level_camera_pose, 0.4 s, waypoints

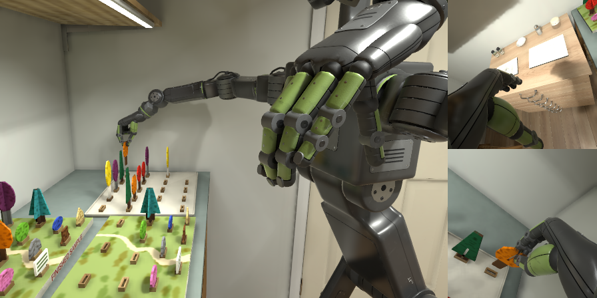R -386 295 1267, -14 99 -2, -99 -14 -5, 0, tips 15 41 124, 24 54 125, 7 53 126, -10 40 62, -21 39 56. L 96 78 285, 0 100 0, 93 0 37, 96, tips 15 12 123, 21 -106 124, 4 -106 125, -13 -107 122, -28 -104 102. Base. Camera 1282, 1 24 97, 100 -2 0
R403574567486599498401486495000t500500500i500500500m500500500r500500500l500500500 L524519321500600500593500537096t500500500i500500500m500500500r500500500l500500500 B500500500

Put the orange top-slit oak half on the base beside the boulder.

R408554554t506540476i495481491m497478486r500500496l500501497
